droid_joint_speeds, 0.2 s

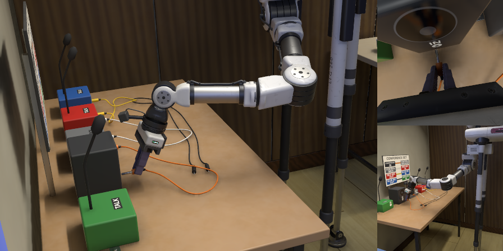R joints -78 70 90 96 -62 -69 -20, 792 243 48, 41 1 -91, 0 -100 -1, 13. Torso joints 649. Base. Camera 983 1431 703, -25 -88 -41, -95 30 -5

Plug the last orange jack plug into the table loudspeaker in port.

[0.06, 0.00, -0.02, -0.06, -0.02, 0.00, 0.02, 1.00, 0.000, 0.000, 0.000, 0.00]
